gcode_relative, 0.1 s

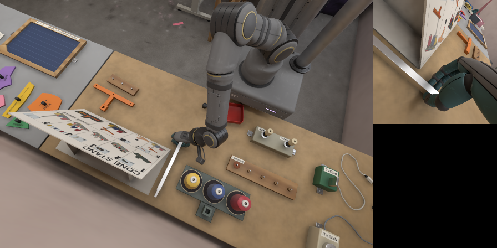R 436 -169 15, 7 0 -100, -1 -100 0, 14, tips 13 27 103, 18 53 104, 3 55 104. Base. Camera 620 -101 761, -35 -10 -93, -40 91 5

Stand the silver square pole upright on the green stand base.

G91 G1 X0.0 Y0.0 Z0.0 A0.0 B0.0 C0.0 S20.7
M100 (thumb) -0.8 -2.6 0.0
M100 (index) 0.0 3.1 0.3
M100 (middle) 0.0 -0.9 0.5
